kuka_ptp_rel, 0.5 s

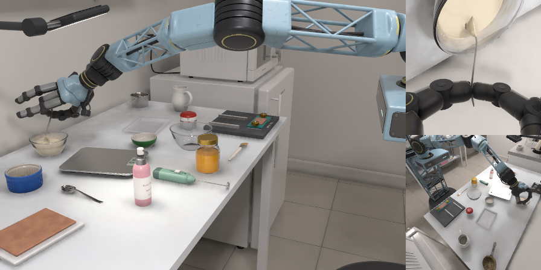R joints -30 80 -59 58 112 33 -113, 1143 141 108, 76 14 -63, 26 83 50, 0, tips 0 -13 157, 30 103 173, 0 7 159, -30 94 176. Torso joints 482. Camera 264 1147 492, 32 -89 -34, -94 -34 0

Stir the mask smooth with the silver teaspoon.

PTP_REL {A1 -2.92, A2 -2.53, A3 0.60, A4 8.87, A5 6.44, A6 1.58, A7 -9.00}
GRIP(0.5)
